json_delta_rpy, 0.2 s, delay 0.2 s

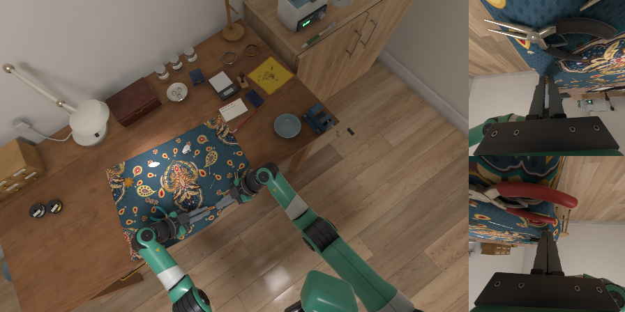R 528 78 768, 5 79 -61, -100 7 0, 0. L 534 134 773, 6 -74 -67, 100 8 0, 6. Base. Camera 359 4 1697, 32 -7 -95, -47 -88 -10

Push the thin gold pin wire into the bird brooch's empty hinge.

{"right": {"position": {"x": 0.3, "y": -0.6, "z": 0.5}}, "left": {"grip": 0.04}}
